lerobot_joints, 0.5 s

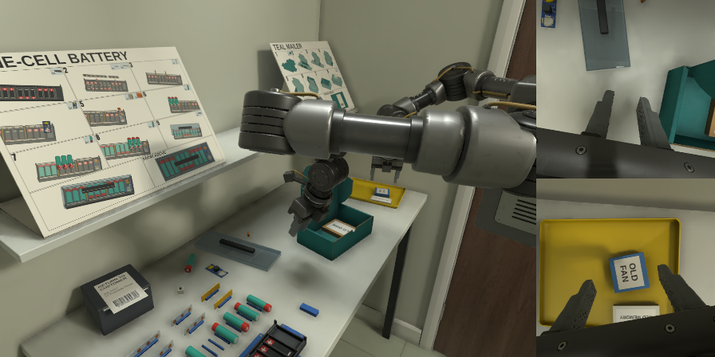R joints 94 28 -124 88 -70 -16 32, 590 -350 79, 21 -35 -92, -86 -51 0, 78. L joints 95 36 -113 122 -68 -31 -6, 514 241 125, 41 1 -91, 2 -100 0, 30. Torso joints 771. Base. Camera -10 840 613, 67 -63 -39, -68 -73 0
{"right_j1.pos": 94.2, "right_j2.pos": 27.6, "right_j3.pos": -123.7, "right_j4.pos": 88.3, "right_j5.pos": -70.5, "right_j6.pos": -16.0, "right_j7.pos": 31.6, "right_grip.pos": 71, "left_j1.pos": 95.1, "left_j2.pos": 36.0, "left_j3.pos": -113.2, "left_j4.pos": 121.7, "left_j5.pos": -68.0, "left_j6.pos": -30.9, "left_j7.pos": -5.9, "left_grip.pos": 27, "t1.pos": 771.3, "forward.pos": 0.0, "left.pos": 0.0, "turn_left.pos": 0.0}

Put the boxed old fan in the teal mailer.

{"right_j1.pos": 94.0, "right_j2.pos": 27.8, "right_j3.pos": -123.7, "right_j4.pos": 86.8, "right_j5.pos": -70.5, "right_j6.pos": -15.2, "right_j7.pos": 31.1, "right_grip.pos": 71, "left_j1.pos": 95.0, "left_j2.pos": 35.9, "left_j3.pos": -113.2, "left_j4.pos": 121.7, "left_j5.pos": -68.0, "left_j6.pos": -30.8, "left_j7.pos": -5.9, "left_grip.pos": 27, "t1.pos": 771.4, "forward.pos": 0.0, "left.pos": 0.0, "turn_left.pos": 0.0}
